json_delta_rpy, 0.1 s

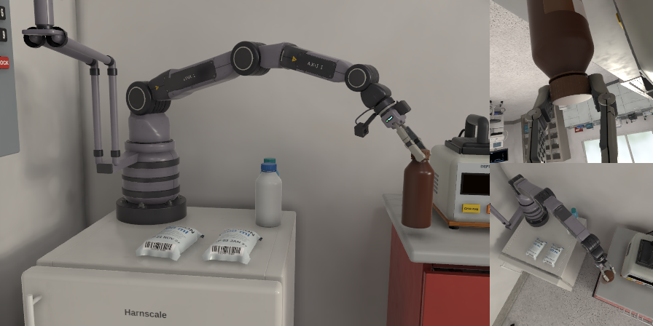R 686 -318 253, 60 -28 -75, 42 91 0, 34. Camera 484 -1396 406, -15 97 -17, 99 15 0

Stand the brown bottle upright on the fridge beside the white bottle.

{"arm": {"position": {"x": -13.3, "y": 7.5, "z": 4.1}, "rotation": {"roll": 0.1, "pitch": 0.0, "yaw": 0.2}, "grip": 0.00}}
